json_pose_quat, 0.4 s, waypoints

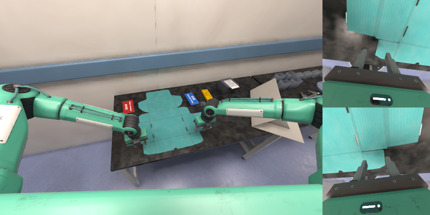R 522 -256 62, -4 8 -100, 22 -97 -9, 50. L 434 111 69, 2 -8 -100, 23 -97 8, 50. Base. Head -1 49. Camera 134 -3 730, 66 -2 -75, -3 -100 0
{"right": {"position": [0.522, -0.256, 0.062], "rotation": [0.042, -0.993, -0.109, 0.015], "gripper": 0.050}, "left": {"position": [0.434, 0.111, 0.069], "rotation": [0.040, 0.992, 0.116, 0.003], "gripper": 0.050}, "base": [0.000, 0.000, 0.000], "head": [-0.026, 0.851]}

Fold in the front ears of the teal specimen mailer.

{"right": {"position": [0.521, -0.254, 0.046], "rotation": [0.042, -0.993, -0.109, 0.013]}, "left": {"position": [0.435, 0.108, 0.049], "rotation": [0.042, 0.992, 0.116, 0.004]}}
